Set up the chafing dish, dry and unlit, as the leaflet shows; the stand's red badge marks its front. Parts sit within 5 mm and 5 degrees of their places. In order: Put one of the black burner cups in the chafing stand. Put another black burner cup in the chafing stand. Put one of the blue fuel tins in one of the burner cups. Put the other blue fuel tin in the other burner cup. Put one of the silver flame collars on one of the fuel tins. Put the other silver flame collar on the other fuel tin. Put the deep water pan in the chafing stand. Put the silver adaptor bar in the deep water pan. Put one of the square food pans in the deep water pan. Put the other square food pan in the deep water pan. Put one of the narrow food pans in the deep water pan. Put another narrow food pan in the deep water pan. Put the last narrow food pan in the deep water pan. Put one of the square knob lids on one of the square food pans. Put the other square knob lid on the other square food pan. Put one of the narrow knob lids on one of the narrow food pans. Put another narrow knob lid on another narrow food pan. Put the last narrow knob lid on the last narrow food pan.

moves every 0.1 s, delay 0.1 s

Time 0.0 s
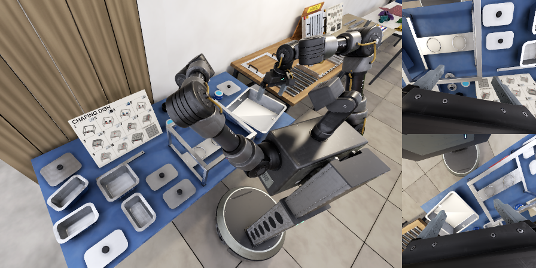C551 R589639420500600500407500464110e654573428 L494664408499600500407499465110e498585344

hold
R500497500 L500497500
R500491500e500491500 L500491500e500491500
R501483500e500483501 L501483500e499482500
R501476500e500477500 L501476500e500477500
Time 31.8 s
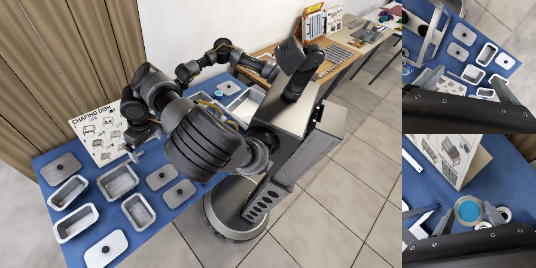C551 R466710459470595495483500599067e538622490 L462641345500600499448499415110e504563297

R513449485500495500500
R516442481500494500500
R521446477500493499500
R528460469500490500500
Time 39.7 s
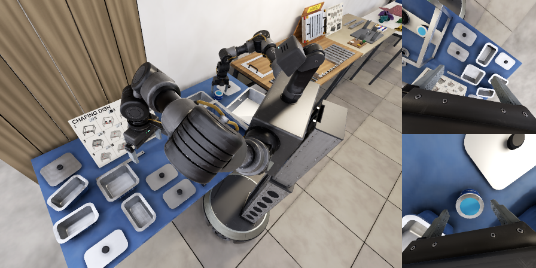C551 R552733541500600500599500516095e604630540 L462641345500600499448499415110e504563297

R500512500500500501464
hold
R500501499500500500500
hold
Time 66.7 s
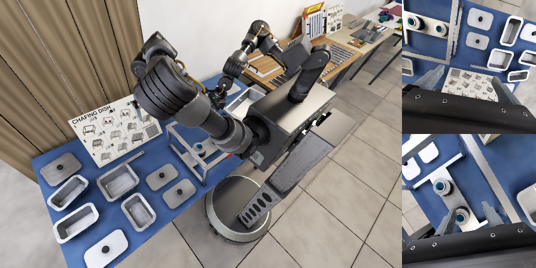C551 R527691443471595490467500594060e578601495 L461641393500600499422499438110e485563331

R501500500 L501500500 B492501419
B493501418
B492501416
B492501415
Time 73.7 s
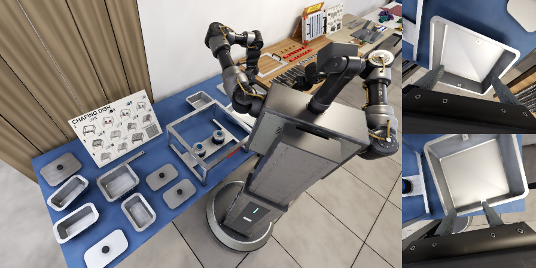C551 R630691464478595522570500571060e700601438 L594688508515598487556502583110e528605495

L492492513507506507500e515479496
L492493511506505506500e511482495
L493493508505503505500e508486496
L495494506504502504500e506489497
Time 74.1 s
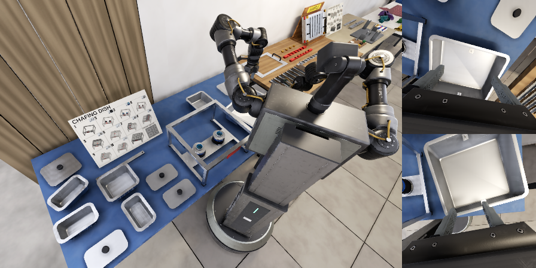C551 R630691464478595522570500571060e700601438 L591685513504600496563501578110e534596493

L497496504e504493498
L498499502501501501500
hold
L500500500
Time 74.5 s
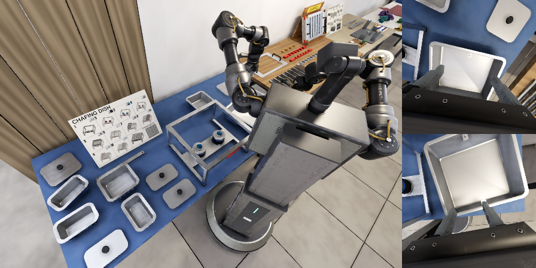C551 R630691464478595522570500571060e700601438 L589683515500600500565500576110e535593492

hold
hold
hold
R503509502498499498492 L500511499500500500460
R507519506495498495500 L500525499500500500460
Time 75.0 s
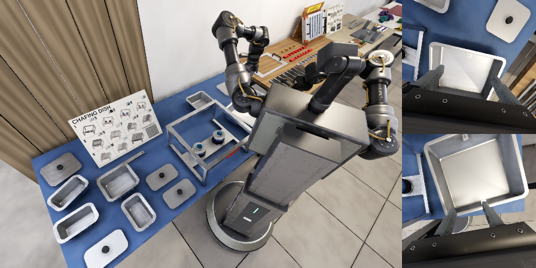C551 R630692464478595522570500571060e700601438 L589683515500600500565500576110e535593492

R511532510492498492500 L500542500500500500460
R515540513490497490500 L501553501500500500460e503538515
R516543514490496489500 L500558501500500500460
R515539513491497490500 L500553500500500500472
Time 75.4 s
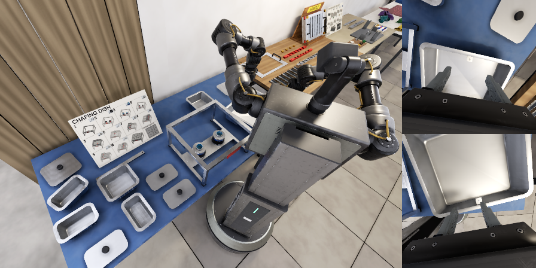C551 R635706468489599509567500574052e695608442 L589701515500600500565500576073e537604497

R512530509493498492500 L500540499
R508519505496498494500 L501526499
R504509502 L500512499
L500504499
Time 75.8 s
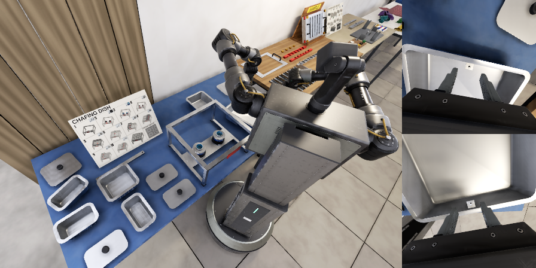C551 R639717472500600500565500576052e687616446 L589717515499600500565501576052e539616500

hold
hold
hold
R501507500 L500507500
R501516501 L500516500
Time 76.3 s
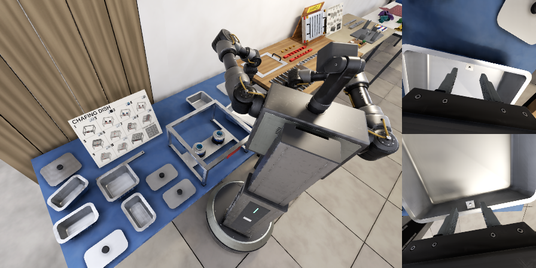C551 R639717472500600500565500576052e686617446 L589717515500600500565500576052e539617500

R500525501 L499525500500499500500e498521503
R500528501500500500460 L500528501500499499460e498526503
R500525500499499500460 L500524500500500499460
R500517500500500500460 L500516500501500500460
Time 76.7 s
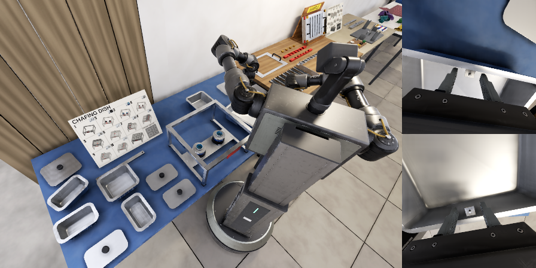C551 R639727472500600500565500576052e685623447 L589728515500600500564500577050e539624502

R500509499 L500508499501500500466
hold
R500499500500500500460
R500499500
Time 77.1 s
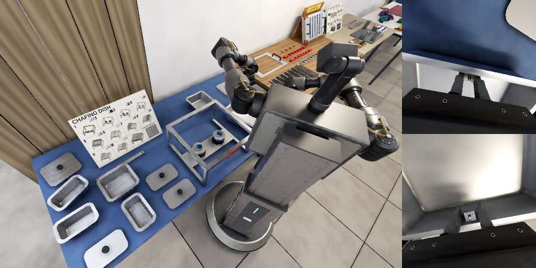C551 R639731472500600500565500576027e684627447 L589730515500600500564500577022e539627502

L500500499
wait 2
R500490500 L500491499
R501478500 L501479499
R504463500 L504463500
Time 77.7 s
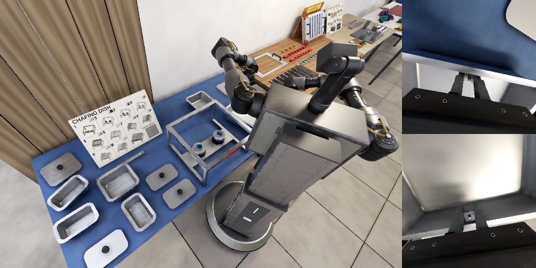C551 R639730472500600500565500576022e684626447 L589730515500600500564500577022e539627502

R506450499 L507450499
R509440499e510455490 L510440499
R511434500e511450486 L512435499
R511433500e511451483 L512434499
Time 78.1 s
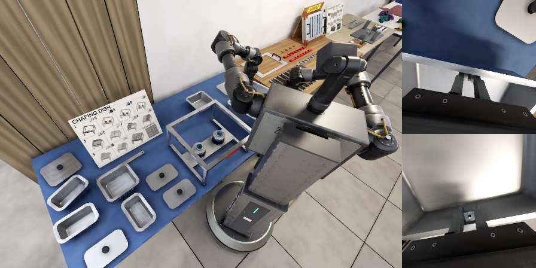C551 R642712473500600500565500576022e688612445 L591712515500600500564500577022e538616500

R510435500e510455482 L511435499e507456488
R509442500e507462482 L510442500e509455486
R508451500501500500500e505469484 L508452499e508464487
R506465500e502479488 L506466499e506477491
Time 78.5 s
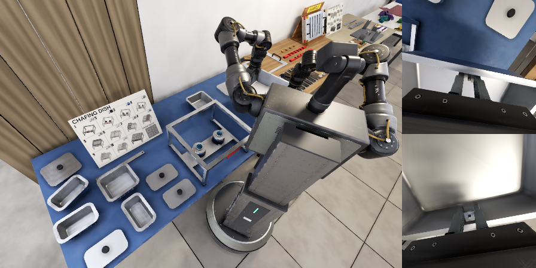C551 R646686473500600500565500576022e692594438 L595686515500600500564500577022e540599496

R503476501e501485492 L504477500e505482492
R501488501e500493496 L502489501e505489495
Re500496498 L501495500
L500498499
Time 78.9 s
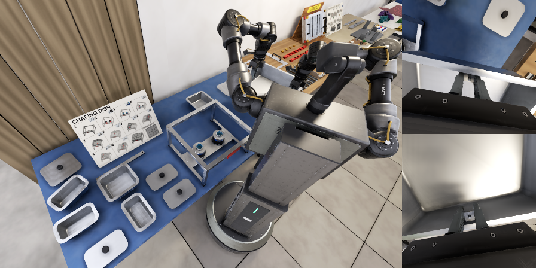C551 R648676473501600500564500576022e693588434 L597676515501600500564500577022e542591492

hold
R499497499
B493500503
B482500510
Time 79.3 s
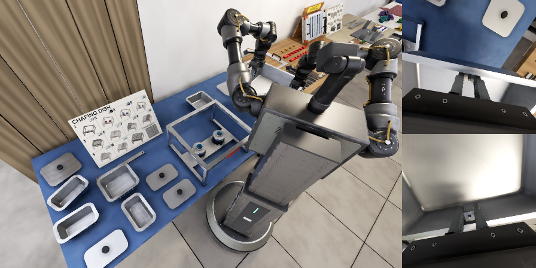C551 R648676473501600500564500576022e693587434 L597676515501600500564500577022e542591492

B469500518
B457499525
L496495493501500500500 B447499530
R496495495 B440498534
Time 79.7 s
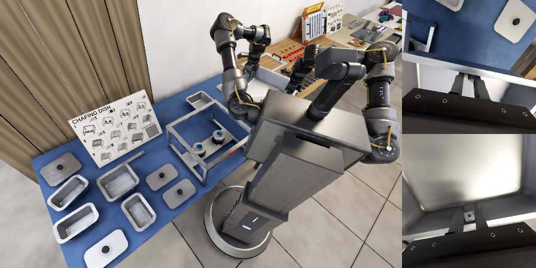C551 R636677463500600499560500580022e685587427 L583677502501600500560500580022e532591479

B435498536
L500498498 B434498537
B436498535
B440498534
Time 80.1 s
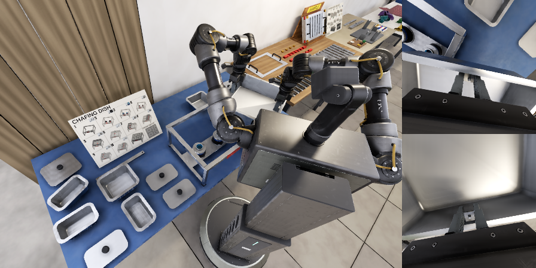C551 R615676439501600500551500586022e668587410 L558676473501600500551500586022e510591446

B447498529
B456499523
L503499502 B467499517
R503499503 L504499503 B480500510
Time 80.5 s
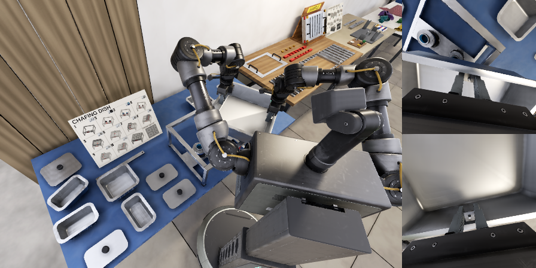C551 R600676419501600500544499590022e655587394 L541676448501600500544499590022e494591415

B492500506
B499500512
B501500528
L498499499 B501500546
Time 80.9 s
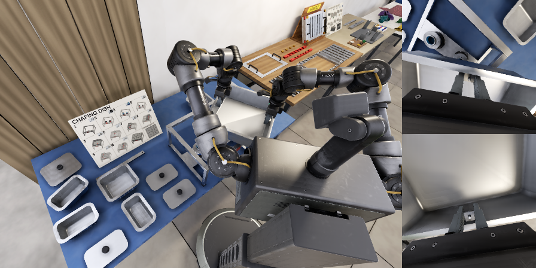C551 R597676417500600500541500591022e651587391 L537676444500600500541500591022e490591408

R495496497 B500500559
R495496496 B500500566
L498497497 B500500568
B500500564
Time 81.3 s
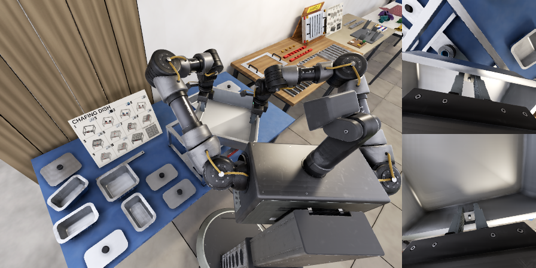C551 R576676417501600500525500597022e636587400 L512676433501600500524500597022e475591391

L503498500500500501500 B500500555
B500500541
B500500524
L503498500
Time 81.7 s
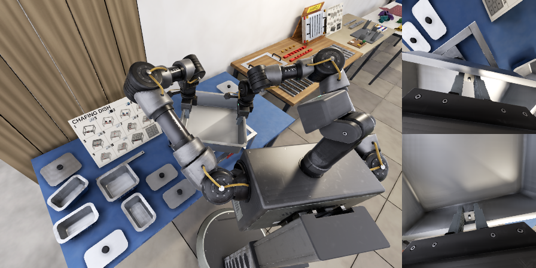C551 R559676414501600500510500599022e620587407 L493676421501600500510500600022e462591371

R503498501
R503498501
hold
hold
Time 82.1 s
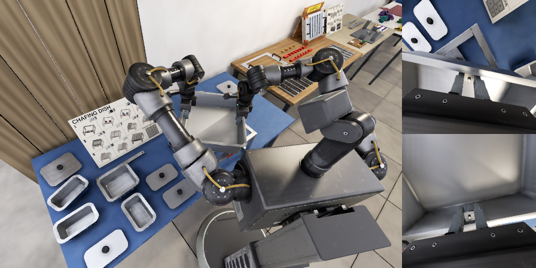C551 R560676414500600500510500600022e619588407 L494676421500600500509500600022e461591370

hold
R500498495500504500500 L501498504500504500500
R501498490501509500500 L504498510500509500500
R500499485501514500500 L507498517500514500500
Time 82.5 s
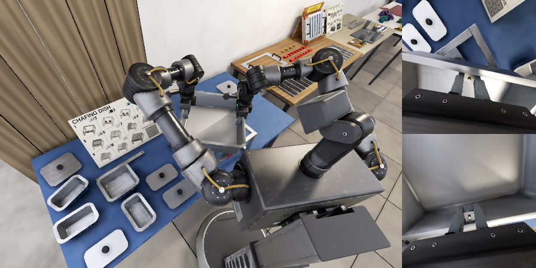C551 R559676413500600500514500599022e619588407 L493676422501600500513500599022e461591370

R498499480500518500500 L509499521500518500500
R494500476500522500500 L511499525501522500500
R491500474500525500500 L514499528501525501500
R489500474500526500500e486502495 L518499528501526501500
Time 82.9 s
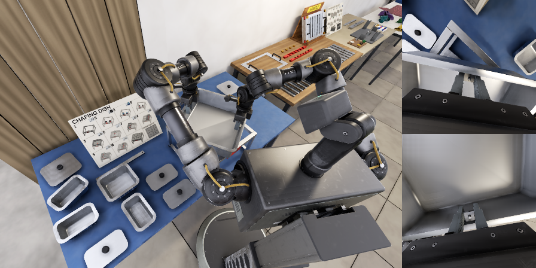C551 R557677405500600501541499591022e617589408 L497677431501600500541500591022e468591376

R487500476500525501500e484496490 L520499526501525500500
R487500480500522501500e485496490 L520498522501522500500
R488499484500518500500e486499493 L517498517501518500500
R491498489499512500500e490502496 L513498511501513500500
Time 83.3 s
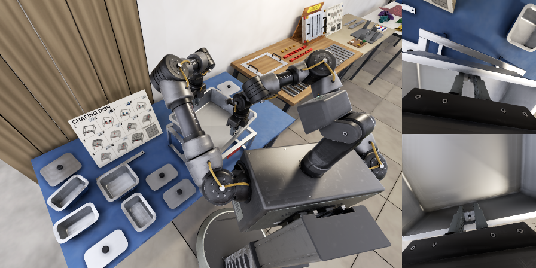C551 R552678396500600501570499571022e611589405 L504677441501600499570500572022e481591384

R494499492499508500500e493502498 L509498507501508500500
Re497501499 L505498504502504501500
hold
hold
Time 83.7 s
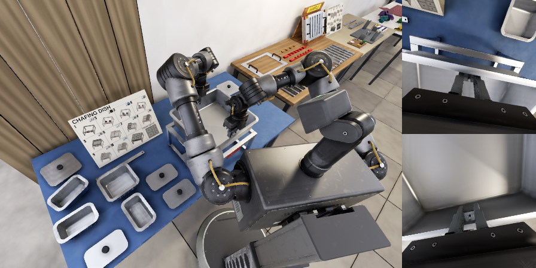C551 R550678394500600501578499563022e608590404 L507678444501600500577499564022e486591387

R500497498
hold
hold
hold
R500507499 L500507500
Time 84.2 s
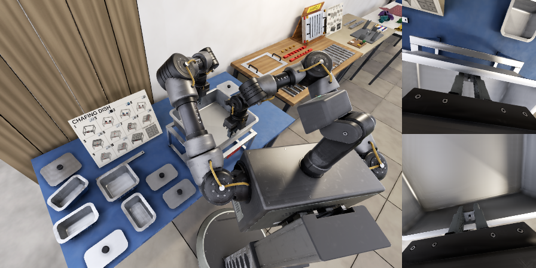C551 R549678394500600500578499563022e608590404 L507678444501600500577499564022e485591387

R499519499 L499519500501499500500
R499533499 L499534500e491526509
R499542500 L499542500
R500544499 L500544500
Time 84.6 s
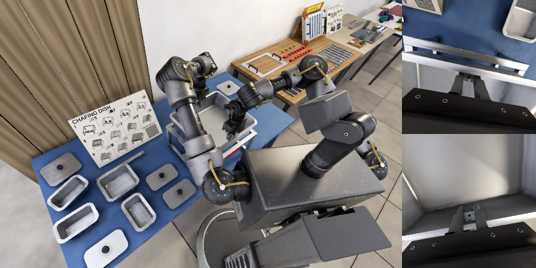C551 R549686394500600501577499563022e606595406 L507685444501600501577499564022e483597389

R501540499 L501539499
R502530498 L502529499
R501519498 L501519499
R501508498 L501507499
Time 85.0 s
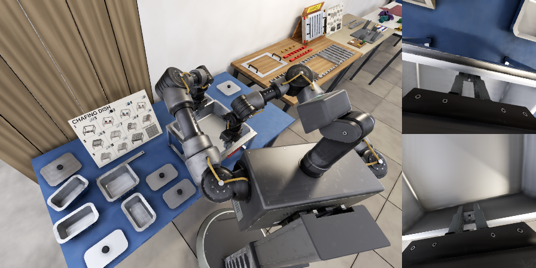C551 R549703394500600500577500564022e603607409 L507703444500600501577499564022e481608392

hold
L500501499
hold
R500503499500500500520 L500502499499500500520
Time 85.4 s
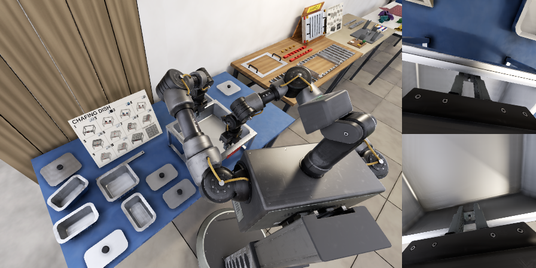C551 R549705394500600500577500563022e602609409 L507705444501600501577499564022e482609393

R500502499 L500501499
R500500499 L500499499
hold
hold
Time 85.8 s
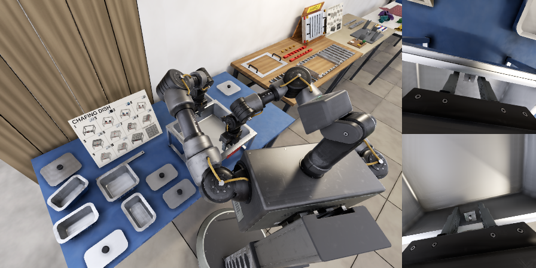C551 R549705394500600500577500563042e602609409 L507705444501600500577499564042e482610393

hold
hold
hold
hold
R501487500 L500488500
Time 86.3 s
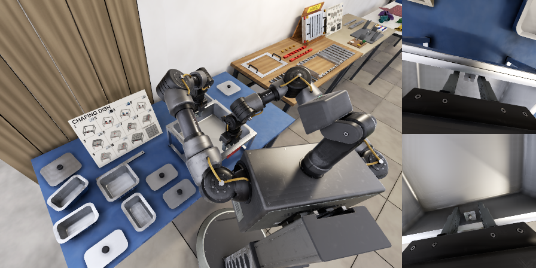C551 R549705394500600500577500563042e602609409 L507704444501600500577500564042e482609393

R502473500 L499475499500500500490
R508462504501501500500e514469496 L494463496501498500500
R517459510501503501500 L486461490500495500500
R532467520502505501500 L472472483500489500500
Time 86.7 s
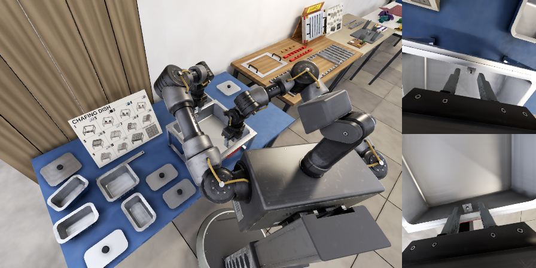C551 R551693395500600501578499563042e605602408 L505694443501600501576499565033e481604391

R546480530502508502500 L459487476500484500500e464490474
R556489535503510502500 L449499471499481500500e457497470
R560492534504510502500 L445504469499480499500e455502466
R562492530504510502500 L443505467500479499500
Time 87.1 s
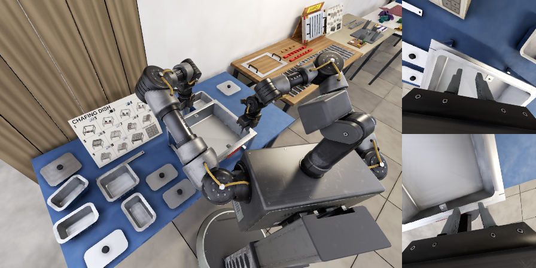C551 R571685407497600505585500553042e626594413 L488689433501600500559499581032e467599380

R564492528504510502500 L442505465500479500500
R564492525504510501500e568495499 L443505466499479500500
R566493524504511501500e566495493 L443508466499479500500
R567493522504511501500e568497488 L444514467499479500500
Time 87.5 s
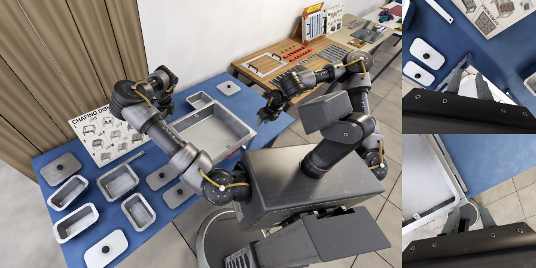C551 R597682418495599512591500540042e654592415 L464691419501600501532499595032e449602364

R568493519505511501500e568501483 L445519467500479501500
R568492515505510501500e565494474 L446522468500480501500
R568492513505510501500e562495469 L446523469500480500500
R569491510505511501500e562501466 L446523469500480500500
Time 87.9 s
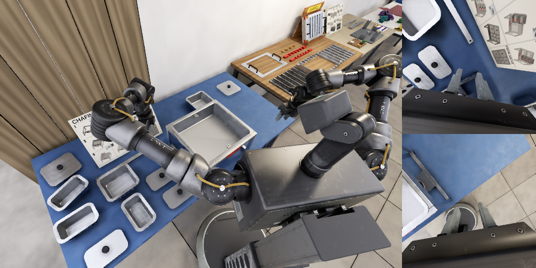C551 R625679426495598519597500526042e682591408 L441699405501600501503499600032e438609349

R571492507504511500500e562510464 L445525468500480501500e483526471
R570492505504510500500e558514461 L447524469500481501500
R570493503504510500500e555517457 L446525468500480500500
R566493500505510500500e547513454 L446523470500480500500e492522482
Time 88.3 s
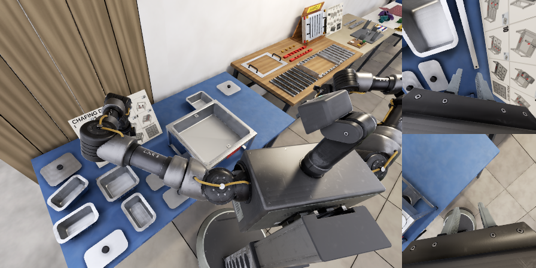C551 R654676429497597526599500511042e708594393 L419709392501600501474500597032e431619337

R561493498504509499500e539515457 L446524469500480501500e494523487
R546495497503507499500e528516468 L445525469500480501500e496522493
R530496498502505499500e518513480 L447526471500481500500e499521501
R515498500 L455532475500484500500e501525508
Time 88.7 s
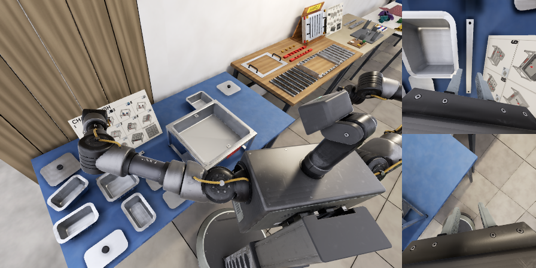C551 R676674428500595531600500500042e726601376 L397719378501600501448500585032e428628331

R505499501 L464537481500487501500
L477533489500492501500
L488524495500496501500
R501500500 L497512499
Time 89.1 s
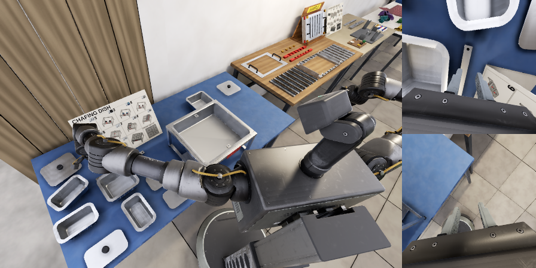C551 R678673428501595531600500499042e728603373 L383733371501600500434501575032e429638336

L500504501
hold
hold
hold
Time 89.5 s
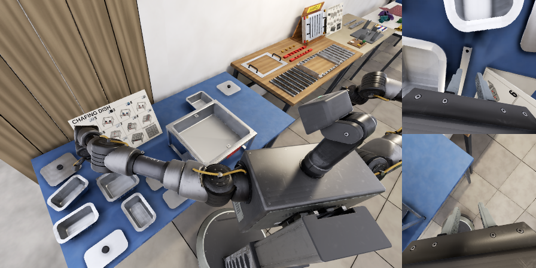C551 R679673428501595531600500498042e728603373 L383735371500600500434500575032e430640337

L500500500
L502500500
L508505505499500499500
L516510510498500498500
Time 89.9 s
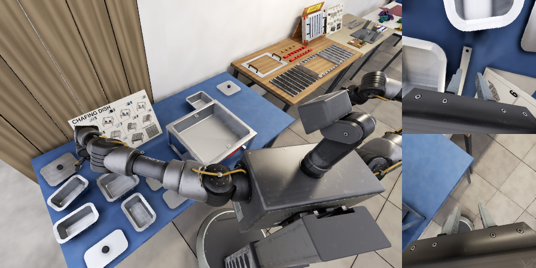C551 R679673428501595531600499498042e728603373 L384735371500600500434500575032e430640337

L526513517497499497500
L532512521496499497500
L534512521496500497500
L531511519497500497500
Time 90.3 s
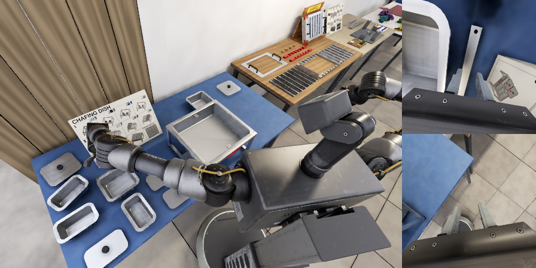C551 R679673428501595531600499498042e728603373 L394740378504600495433506574032e432642342

L523512513498500497500
L513512507498500498500
L505510503
L502508501
